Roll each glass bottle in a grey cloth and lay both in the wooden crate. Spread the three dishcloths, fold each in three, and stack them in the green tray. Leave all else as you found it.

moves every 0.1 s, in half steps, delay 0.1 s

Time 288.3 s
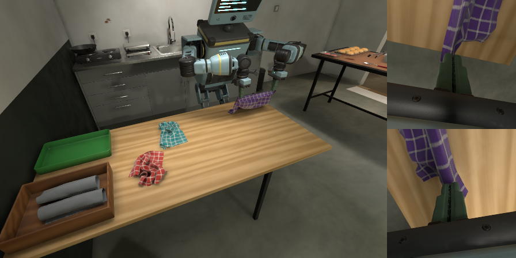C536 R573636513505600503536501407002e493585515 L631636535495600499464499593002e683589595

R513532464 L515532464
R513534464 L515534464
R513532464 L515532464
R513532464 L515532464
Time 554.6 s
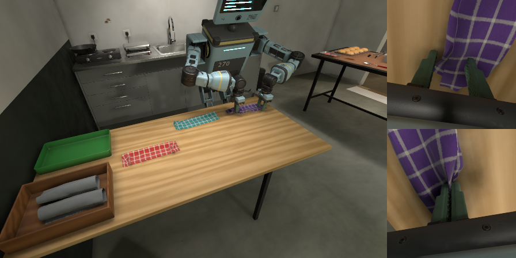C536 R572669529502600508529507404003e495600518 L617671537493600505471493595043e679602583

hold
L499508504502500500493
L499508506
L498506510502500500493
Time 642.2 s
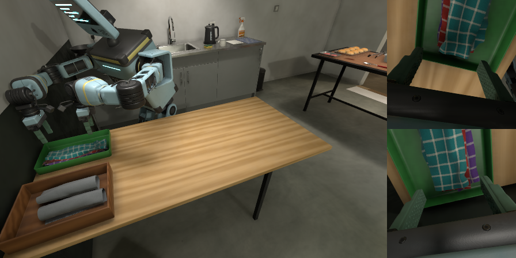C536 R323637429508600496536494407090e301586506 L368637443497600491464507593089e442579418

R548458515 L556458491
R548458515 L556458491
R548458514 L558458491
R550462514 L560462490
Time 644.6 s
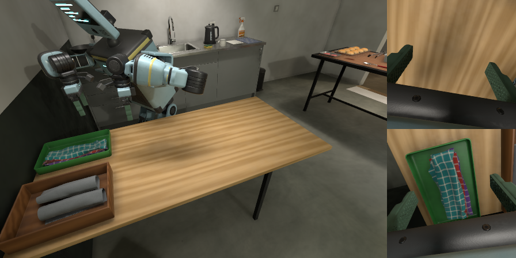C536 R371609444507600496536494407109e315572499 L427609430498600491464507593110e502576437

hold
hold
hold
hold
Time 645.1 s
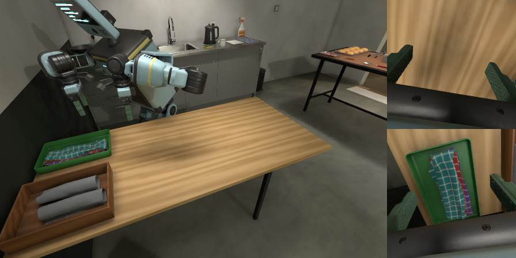C536 R371609444507600496536494407109e315572499 L427609430498600491464507593110e502576437

done
